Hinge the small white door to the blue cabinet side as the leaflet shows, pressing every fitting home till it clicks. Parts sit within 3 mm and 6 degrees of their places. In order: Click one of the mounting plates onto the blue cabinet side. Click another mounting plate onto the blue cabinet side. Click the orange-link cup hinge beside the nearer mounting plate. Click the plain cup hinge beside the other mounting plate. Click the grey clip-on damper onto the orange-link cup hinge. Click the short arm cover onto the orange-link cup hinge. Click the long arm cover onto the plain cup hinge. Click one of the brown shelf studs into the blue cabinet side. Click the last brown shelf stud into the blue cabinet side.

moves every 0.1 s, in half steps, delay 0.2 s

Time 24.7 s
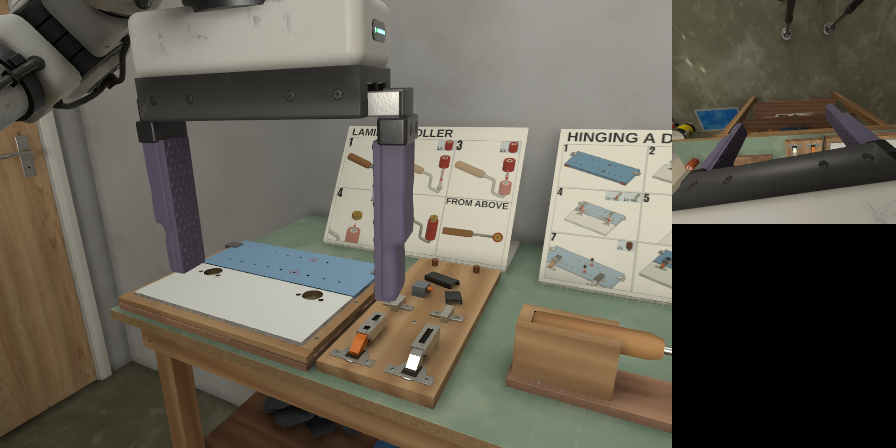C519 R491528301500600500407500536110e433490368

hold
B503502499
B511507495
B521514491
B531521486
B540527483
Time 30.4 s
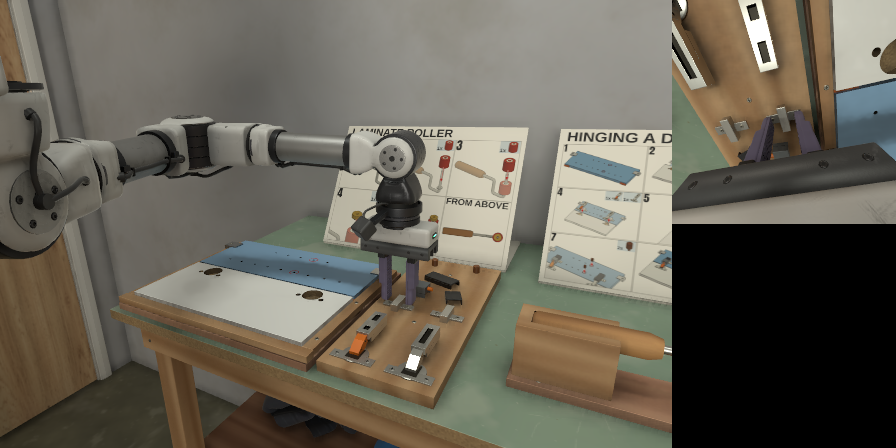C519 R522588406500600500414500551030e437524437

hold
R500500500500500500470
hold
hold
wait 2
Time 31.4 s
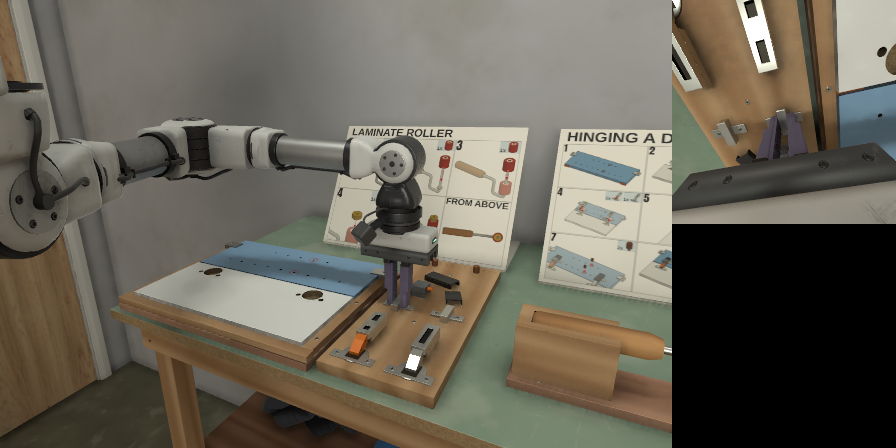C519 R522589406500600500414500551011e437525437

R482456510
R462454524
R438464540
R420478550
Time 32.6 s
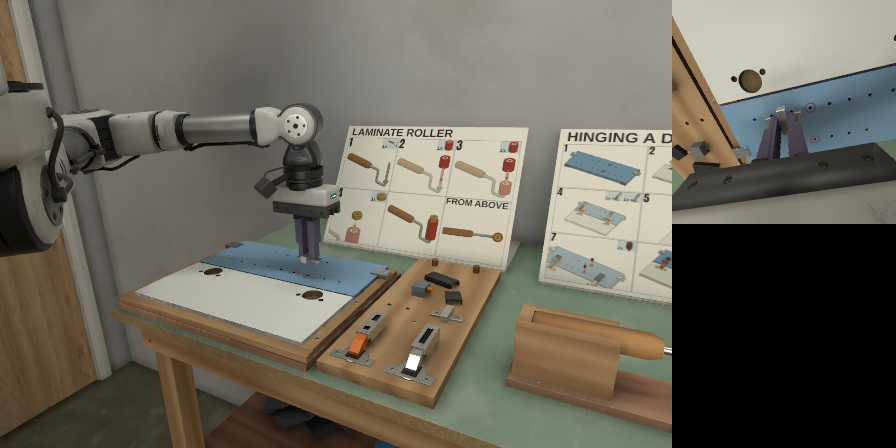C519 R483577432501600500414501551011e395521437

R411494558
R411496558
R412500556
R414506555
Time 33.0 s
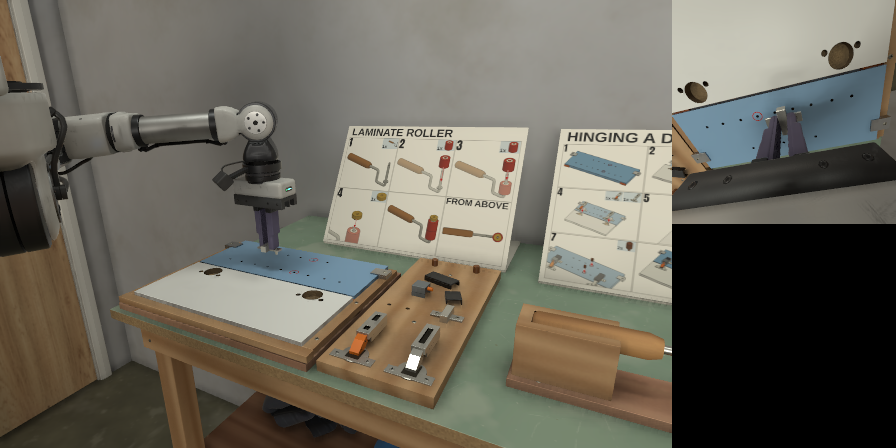C519 R464576444501600500414501551011e376521430

R432518543
R452530529
R476532516
R492526505
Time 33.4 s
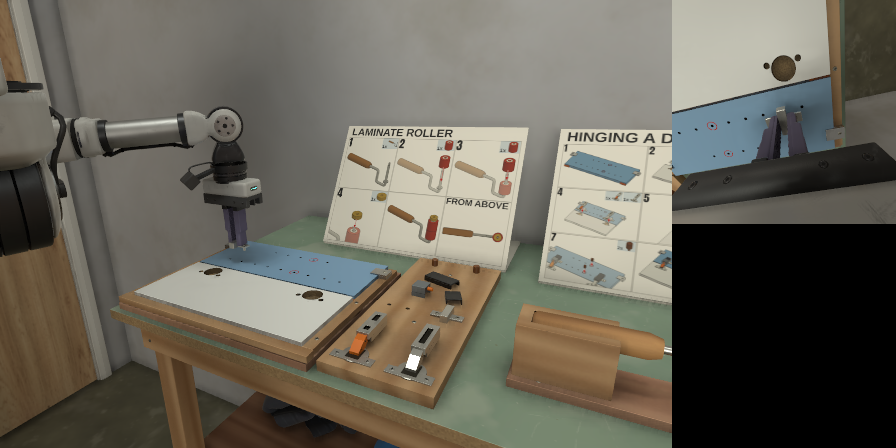C519 R448578455501600500414501551011e363522423

R500514500500500500500
R500504500
hold
hold
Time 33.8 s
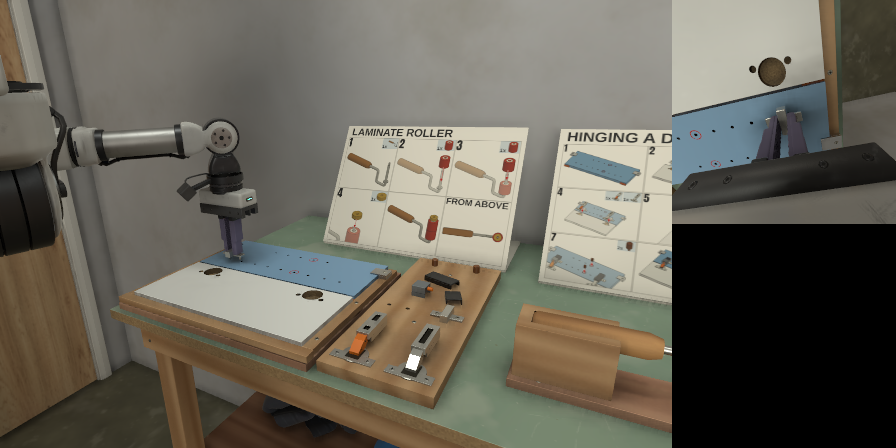C519 R446583456501600500414501551011e362525422

R502500501
R503500502
R503504502e502512504
R502508501e502512501
R500510500
R500512500
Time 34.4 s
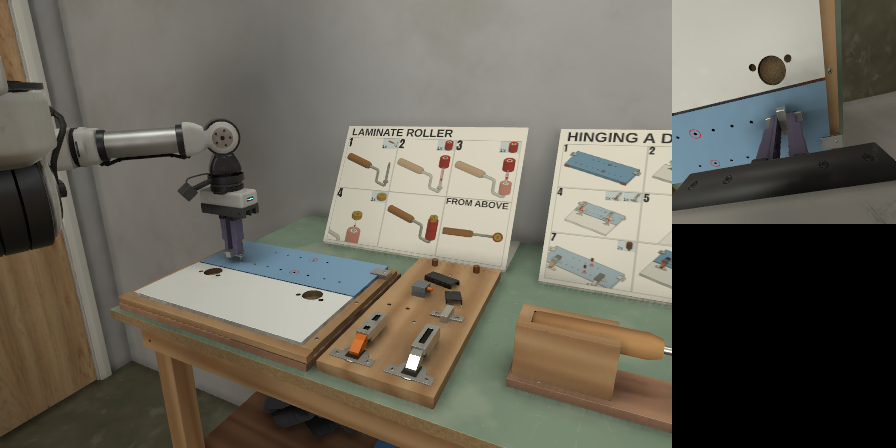C519 R446583457500600500414501551011e362526422

R500510500
R500512500
R500512500
R500514500
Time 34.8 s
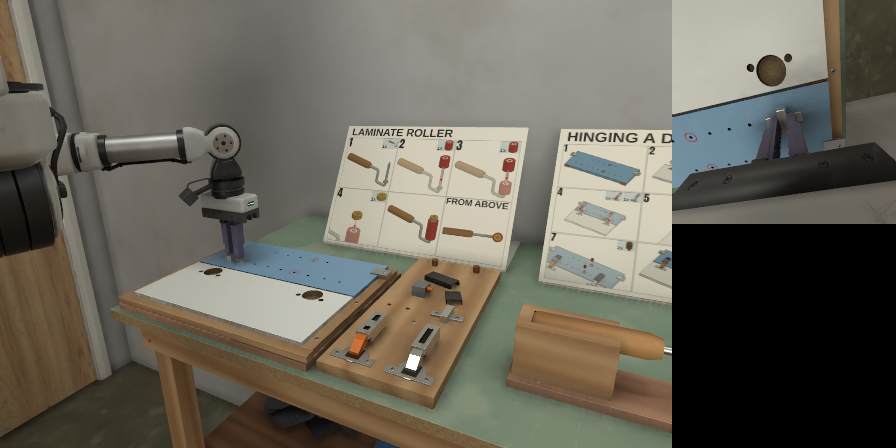C519 R446585457500600500414501551011e362527422

R500520500
R500524500
R501502503
R500500500
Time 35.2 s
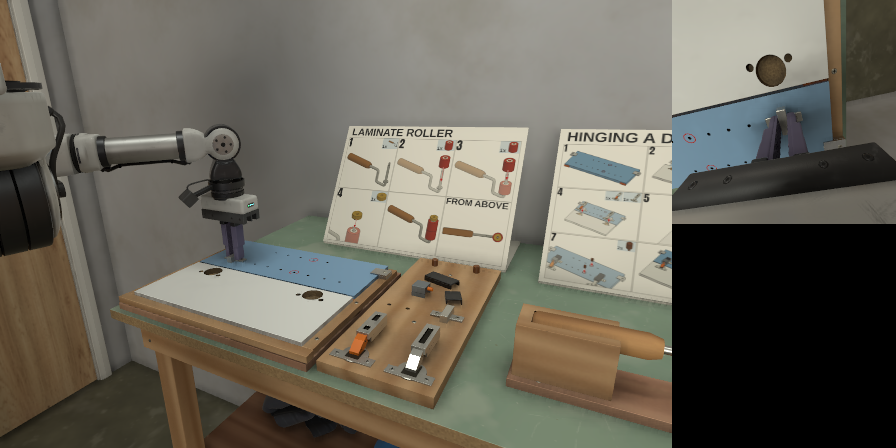C519 R446586457501600500414501551011e362527422

hold
hold
hold
hold
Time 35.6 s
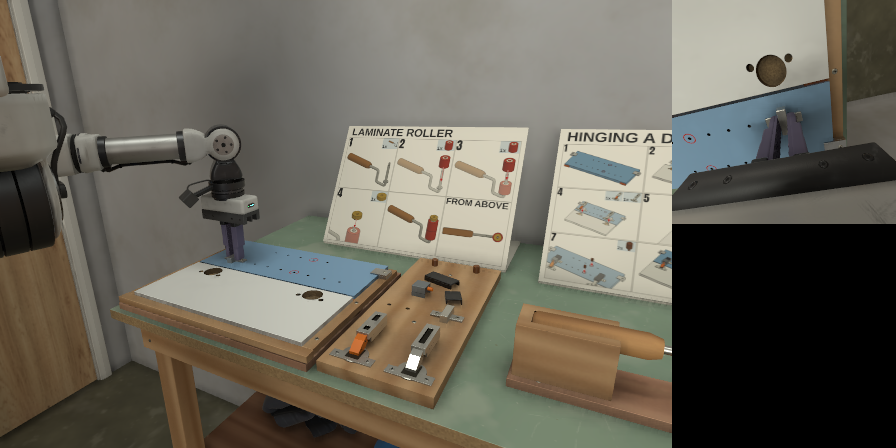C519 R446586457501600500414501551011e362527422

hold
R500498500
hold
hold
R500498500498500499519
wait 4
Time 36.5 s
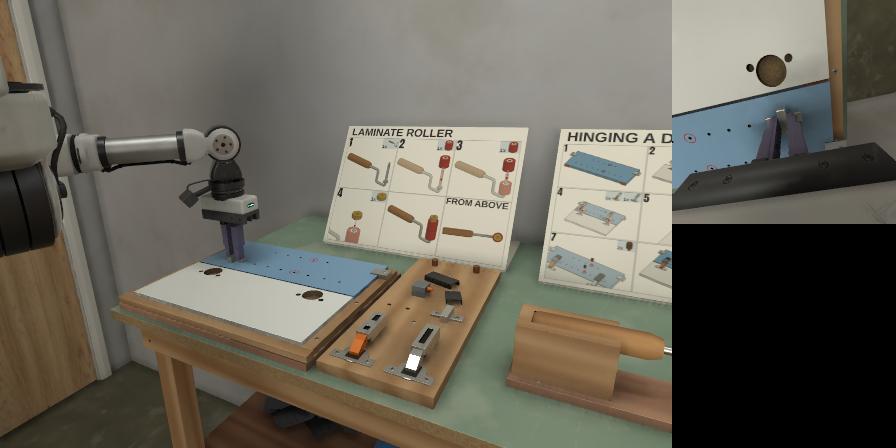C519 R446586457501600499414501551011e362527422

hold
R501492498
R501478498
R515468491
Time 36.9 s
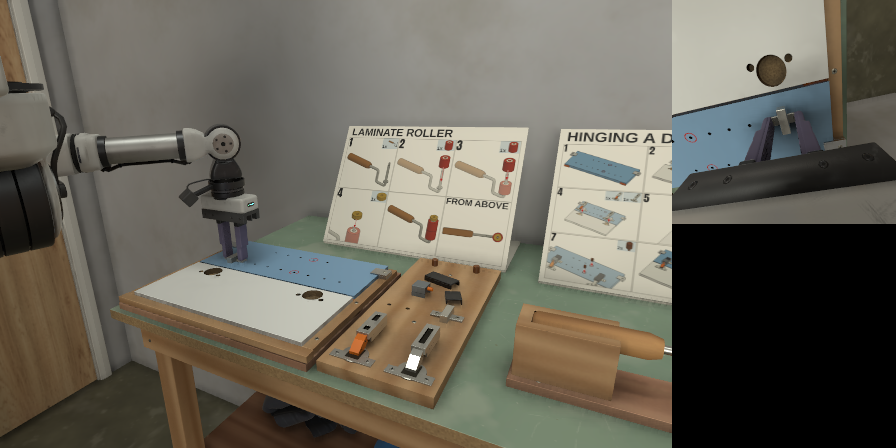C519 R446586456501600499414501551030e362527422

R538466476
R561472462
R574486452
R582498447
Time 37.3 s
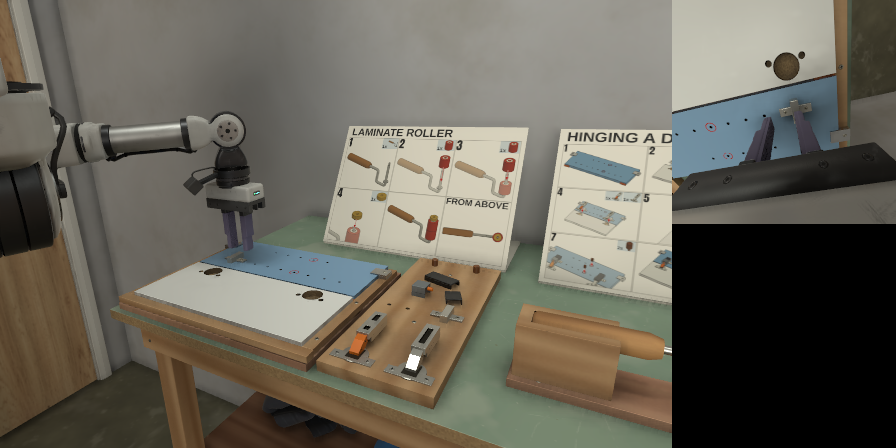C519 R452579453501600499414501551030e364524424

R587502446
R587504446500500500500
R585504446
R585504446
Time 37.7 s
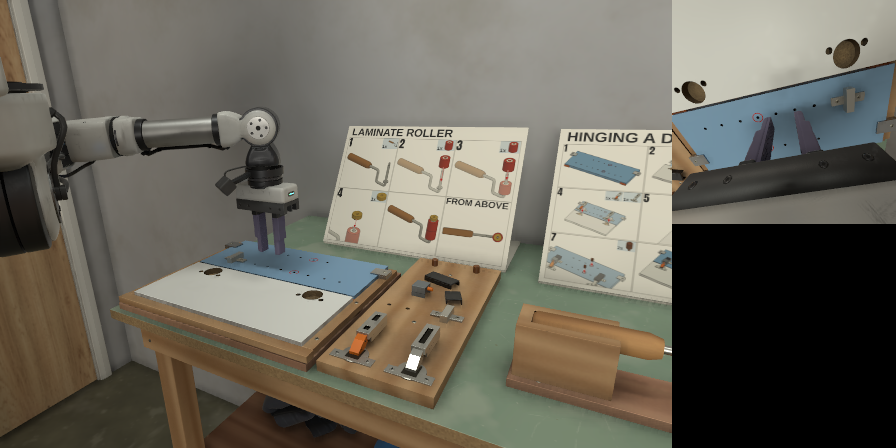C519 R469578441501600499414501551030e377522431

R587502446e585508526
R587502446
R586504447
R585504446
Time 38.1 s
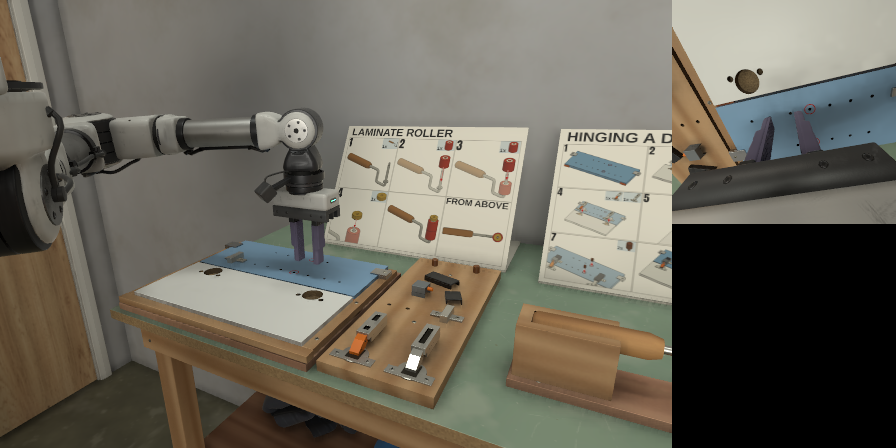C519 R488579429500600499414501551030e395522437

R585502446
R586502445
R587504446
R586504447
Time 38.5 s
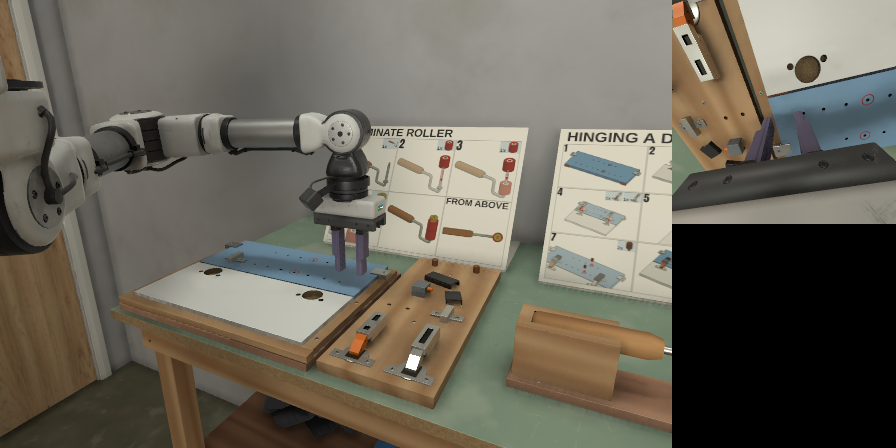C519 R506580417500600499414501551030e415522440

R585502446
R585504446
R585510446
R573522453
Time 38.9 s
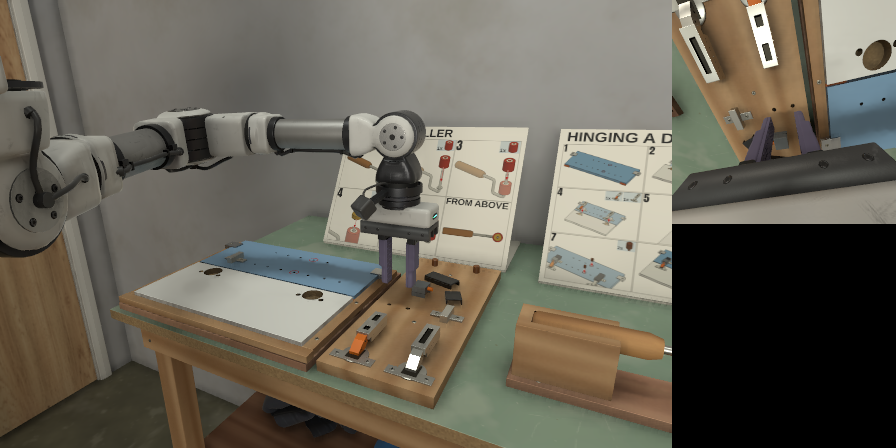C519 R524580405500600499414501551030e437521437

R554534465
R531536479
R513530494
R503520499
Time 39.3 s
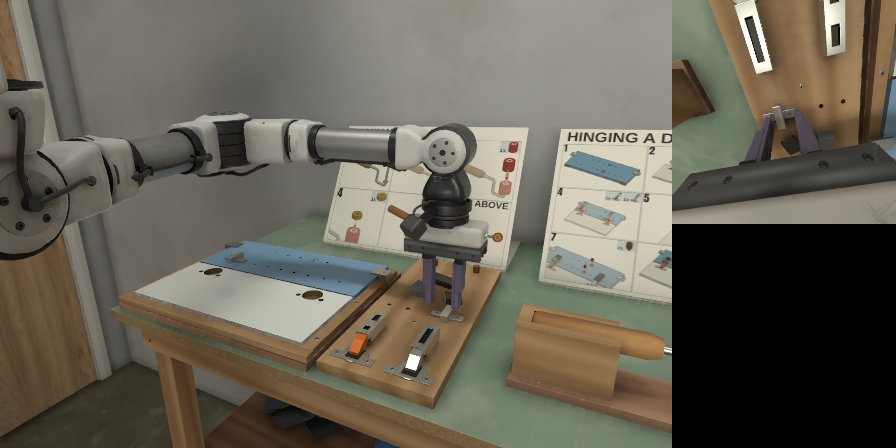C519 R538586396500600499414500551030e454523431

hold
hold
hold
R500500500500500500470
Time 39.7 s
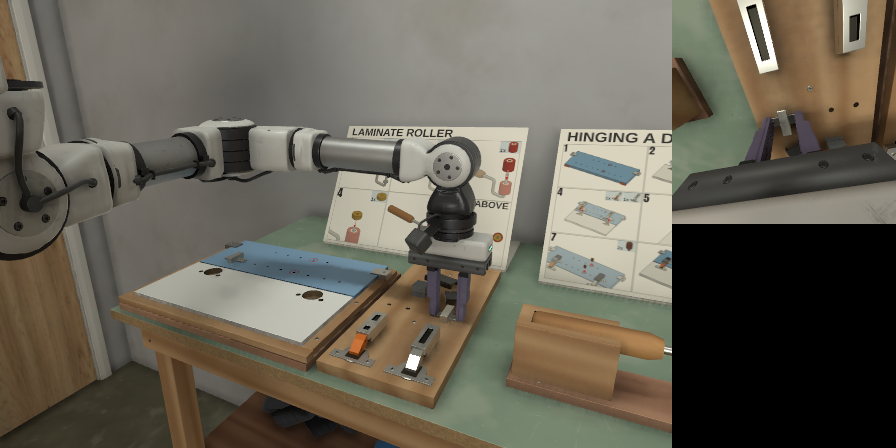C519 R539589396500600499414501551030e455526431

hold
hold
hold
hold
hold
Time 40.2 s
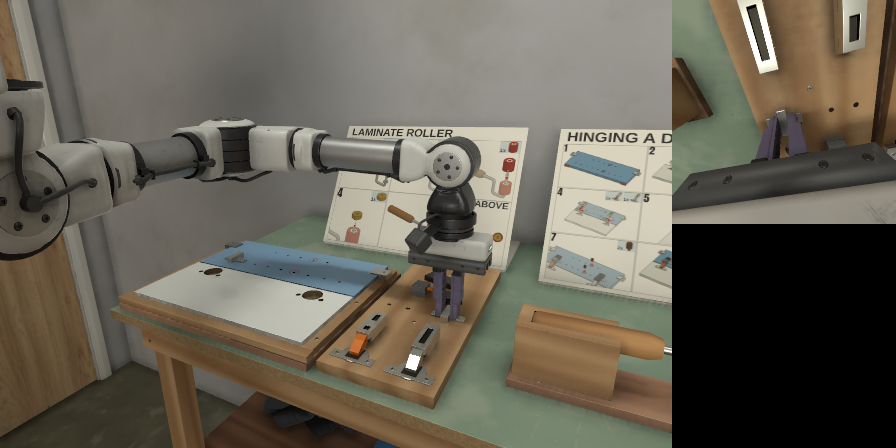C519 R539589396500600499414501551011e455526431

R500490500
R499476502
R489462507
R473452517e468482513
R453456530e451482519
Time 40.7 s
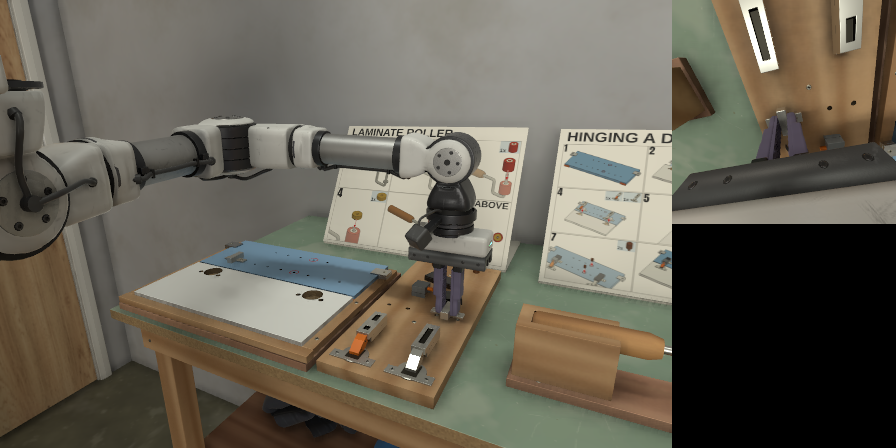C519 R539587396500600499414501551011e455524431

R434470546e425488527
R422482555
R418488558
R419492556
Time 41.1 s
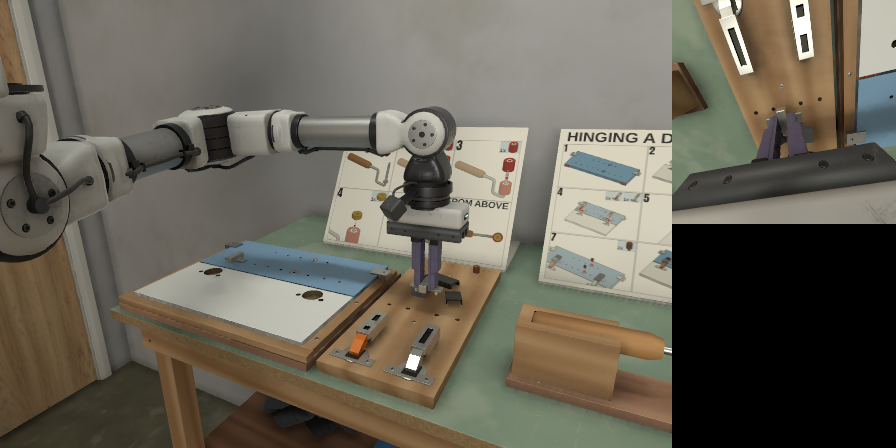C519 R530578402501600499414501551011e444521435

R419494556
R416496556
R416500556
R427510549
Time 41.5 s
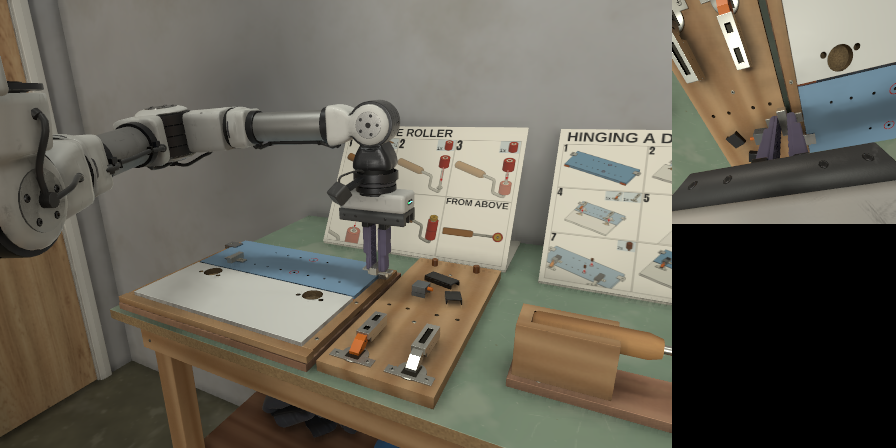C519 R512576415501600499414501551011e424520439

R446524538
R466532524
R485528509
R496518502
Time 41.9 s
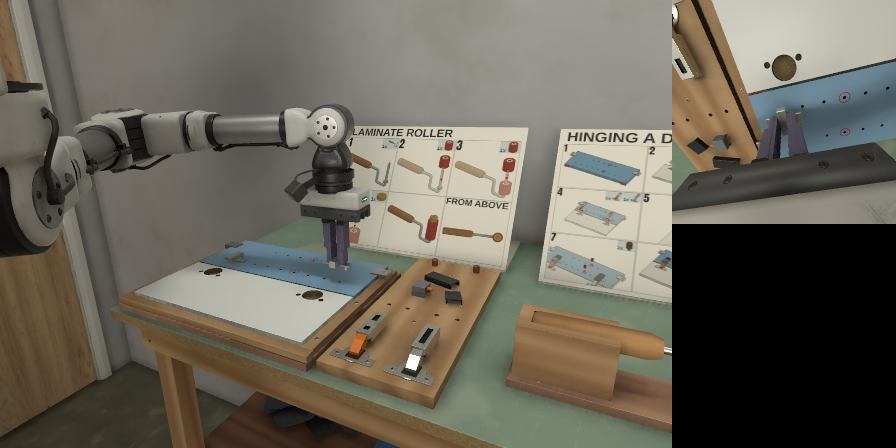C519 R497578425501600499414501551011e407521439

R500508500
hold
R500500500
hold
